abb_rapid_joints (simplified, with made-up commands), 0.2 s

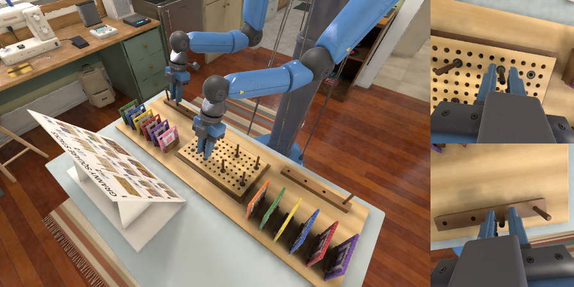R joints 22 -5 109 7 -88 -22, 452 -327 74, 30 0 -95, 0 -100 0, 22. L joints -31 26 69 -9 -80 31, 591 -36 76, 30 0 -95, 0 -100 0, 21. Torso joints 804. Base. Camera 892 278 634, -48 -43 -77, -64 76 -2
T_ROB_R: MoveAbsJ [22.4,-5.0,108.8,7.1,-87.5,-21.5], v10, fine, tool0;
T_ROB_R: g_MoveTo 21.7;
T_ROB_L: MoveAbsJ [-31.0,25.9,69.1,-9.5,-80.2,31.3], v10, fine, tool0;
T_ROB_L: g_MoveTo 20.8;
Set_torso [804.2];
Set_base [0.0,0.0,0.0];

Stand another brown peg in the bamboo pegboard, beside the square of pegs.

T_ROB_R: MoveAbsJ [22.4,-5.0,108.9,7.1,-87.6,-21.6], v10, fine, tool0;
T_ROB_R: g_MoveTo 0.0;
T_ROB_L: MoveAbsJ [-31.0,25.9,69.3,-9.5,-80.2,31.3], v10, fine, tool0;
T_ROB_L: g_MoveTo 21.7;
Set_base [0.0,-0.1,0.0];
